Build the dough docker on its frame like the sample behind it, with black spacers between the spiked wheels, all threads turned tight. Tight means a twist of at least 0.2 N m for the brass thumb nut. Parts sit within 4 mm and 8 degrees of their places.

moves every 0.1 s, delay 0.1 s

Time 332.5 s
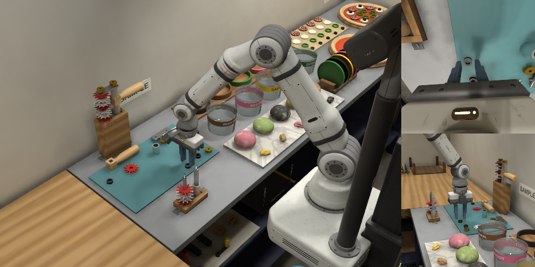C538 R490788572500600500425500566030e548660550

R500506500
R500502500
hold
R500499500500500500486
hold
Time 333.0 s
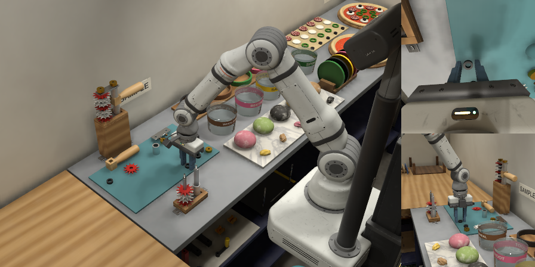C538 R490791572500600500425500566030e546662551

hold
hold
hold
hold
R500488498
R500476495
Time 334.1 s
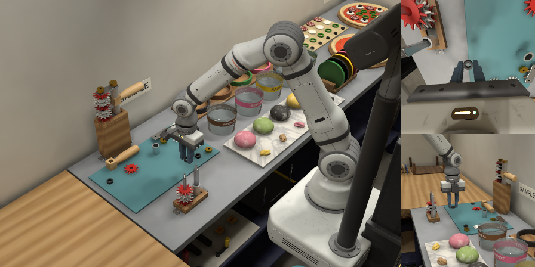C538 R489772560500600500425499566021e556654542

R498462457
R498464456
R498468454
R498479455
R499490460
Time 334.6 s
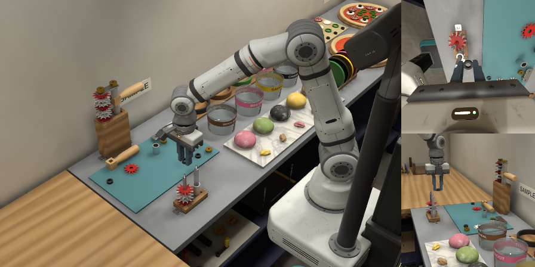C538 R489756539500600500425499566021e567647531

R499504473
R499513486
R499519496
R500518500
R501512500
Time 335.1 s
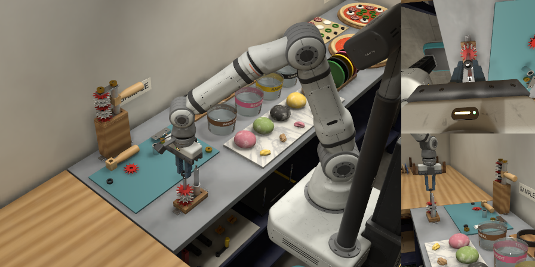C538 R489759527500600500425500566021e566648528

hold
R500500500
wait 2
R500500500
R500501500
R500504500
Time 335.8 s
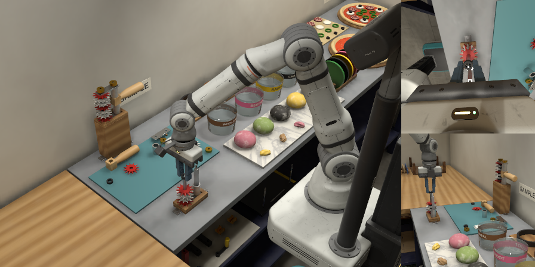C538 R489761527500600500425500566021e565648528

R500506500
R500505500
hold
hold
hold
R500507500
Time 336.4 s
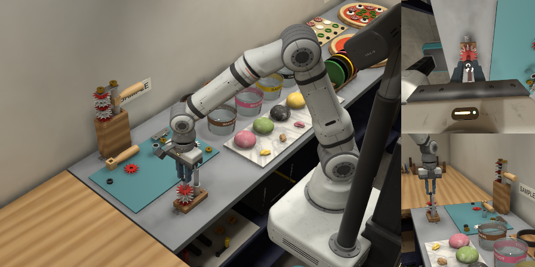C538 R489763527500600500425500566021e563649528

R500515500
R500521500
R500521500
R500517500
R500512500500500500510
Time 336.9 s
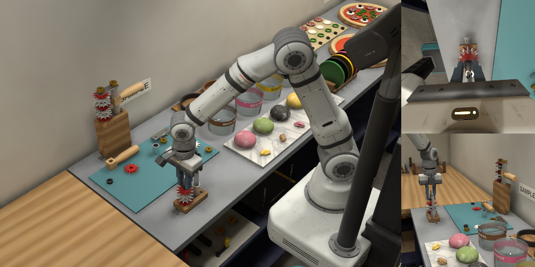C538 R489770527500600500425500566021e559651528

hold
hold
R500500500
hold
R500500500
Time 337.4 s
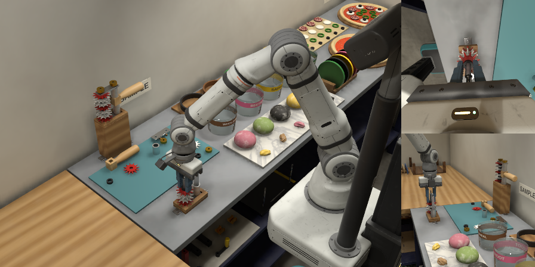C538 R489773527500600500425500566026e557652528

hold
hold
R500488500
R500474501500500500531
R500459504
R499454510
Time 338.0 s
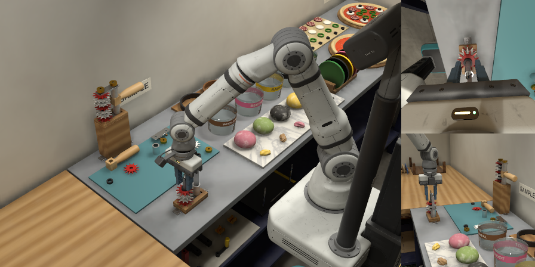C538 R488770527500600500425500566031e560650528

R498466527500503500500
R496484545500506500500
R495500556500508499500
R495507557500508499500
R496513555501508500500
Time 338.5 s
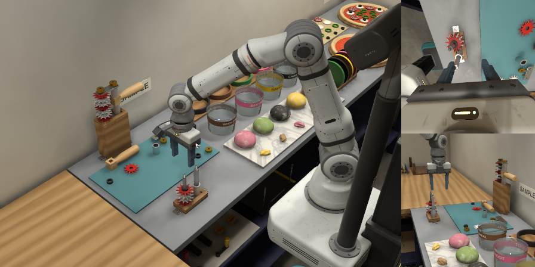C538 R487755543500600499429500571062e565648533

R496516555501508501500
R495519555501508500500
R495521554500507500500
R496522553500507500500
R496521553501507500500
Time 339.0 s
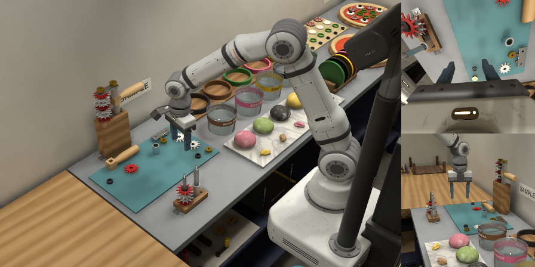C538 R484764571500600499440501580062e557654545

R496521554501508500500
R496521553501508500500
R496521553500508500500
R496520551501507501500
R497517542501506501500
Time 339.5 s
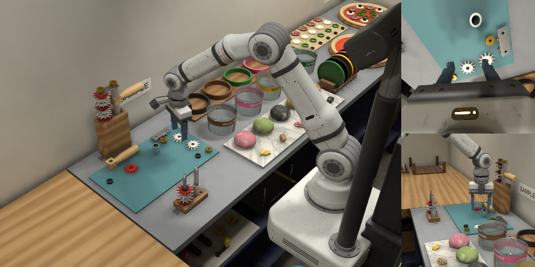C538 R482774599501600499451501587062e548664561

R498511530501504500500
R499505515
hold
R500500500
hold
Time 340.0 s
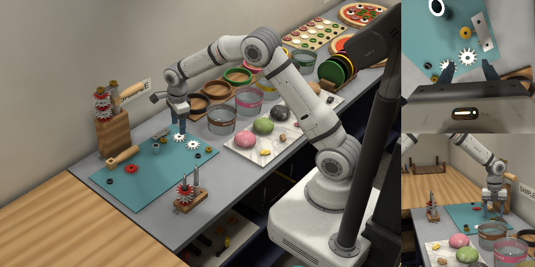C538 R481780612500600500456500590062e545671568

R500501500
R501508499
R501516498500499500500
R501522499
R500523500
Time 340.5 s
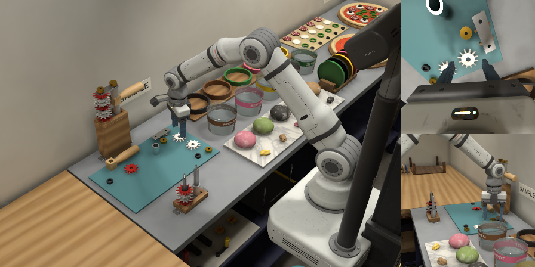C538 R481783612500600500456500590062e544672569

R500519500
R500512500
R500505499
hold
R500500500
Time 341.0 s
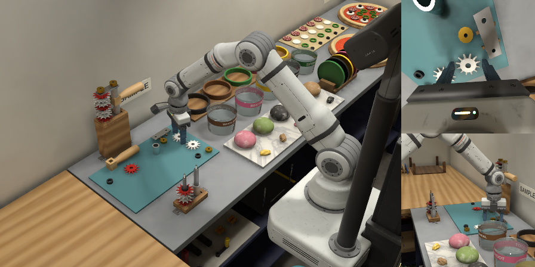C538 R481791612500600500455500590062e542675571

R500500500500500500486
hold
hold
hold
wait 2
R501488498
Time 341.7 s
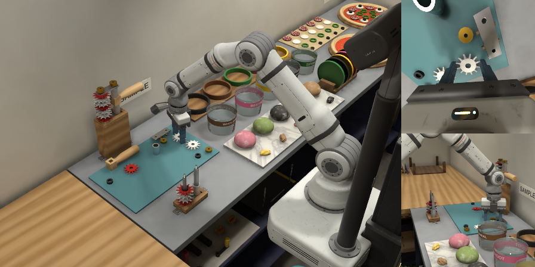C538 R481791612500600500455500590054e541675571

R501477493
R502470478500497500500
R503470463500494500500
R503473452500492500500
R504475448499491500500
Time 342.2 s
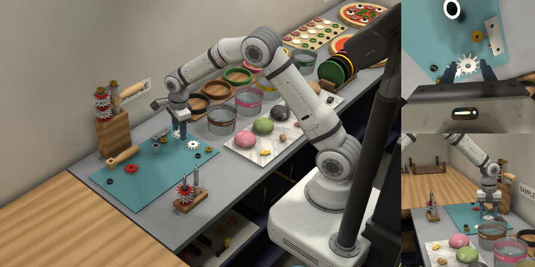C538 R481782606500600500453500588054e546668564

R505478447499491500500
R504478448499492500500
R504478448500492500500
R504478448500491500500
R505478447500491500500
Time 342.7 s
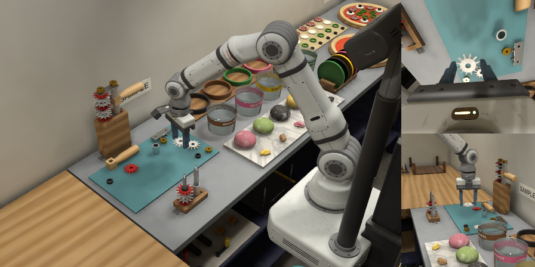C538 R484769577500600500440499580054e554656549

R504478447499492499500
R504478448499492499500
R504478448499492500500
R504479447500493500500
R504482447500494500500
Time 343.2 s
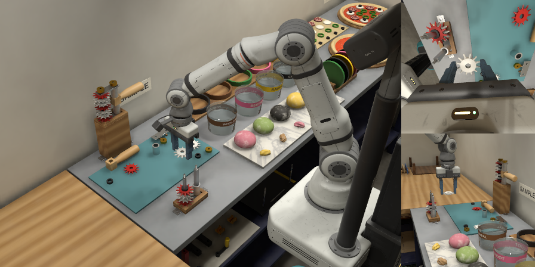C538 R486759553500600500429500571054e563649536

R504489451
R503497459
R502507474
R501515487
R500518496
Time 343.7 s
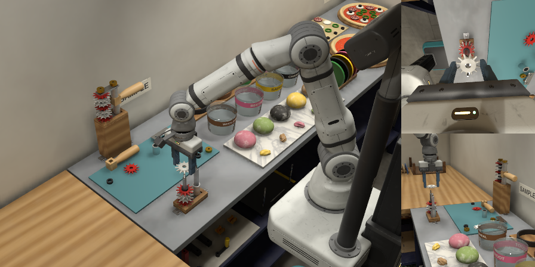C538 R489753529500600501425499566054e568647528

R500517499
R500511500
hold
hold
hold
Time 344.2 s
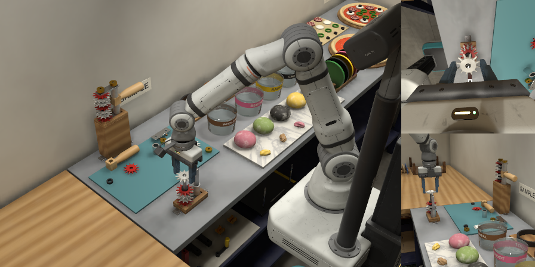C538 R489761527500600500425500566054e564648527

R500500500
R500502501
R500504501
R500506500
hold
R500502500
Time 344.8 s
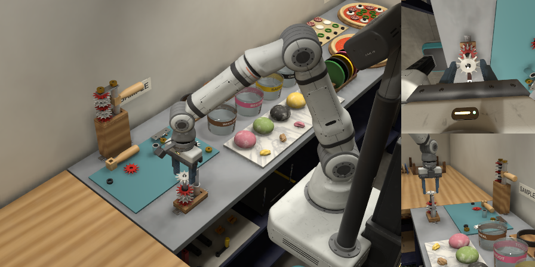C538 R489762527500600500425500566054e564649528

hold
R500500500
R500501500
R501510500
R501520500
R500522500
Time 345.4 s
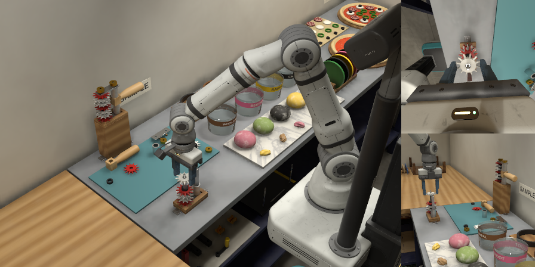C538 R489764527500600500425500566054e563649528

R500517500500500500510
R500509500
hold
hold
hold
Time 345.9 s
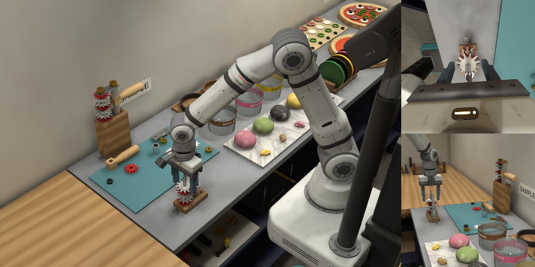C538 R489771527500600500425500566064e558651528

hold
R500488500
R500474500500500500466
R501459504
R502454510
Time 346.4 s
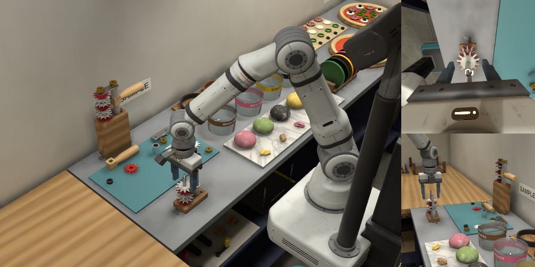C538 R489767527500600500425500566062e561650528

R505467528
R508487544
R510507553
R509518553
R509526551500500500500
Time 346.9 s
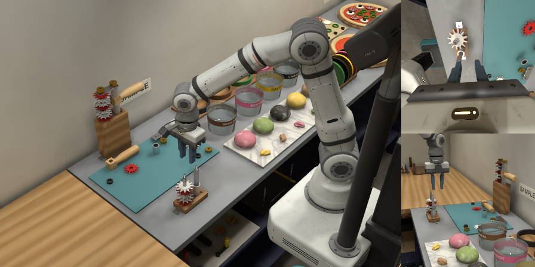C538 R491754540500600500425500566030e569646533

R509529550
R510531549
R509530549
R509530548
R508529547
